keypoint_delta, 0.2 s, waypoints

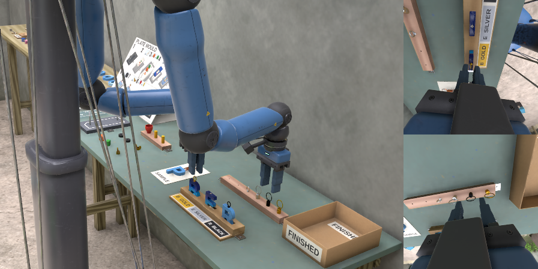R 241 769 1477, 0 100 0, 55 0 -84, 40. L 16 752 1528, 0 100 0, -91 0 -41, 14. Base. Camera 860, 2 38 92, 100 -5 0

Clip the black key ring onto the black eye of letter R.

R500499500501501499501501499 L500500500 B500500500
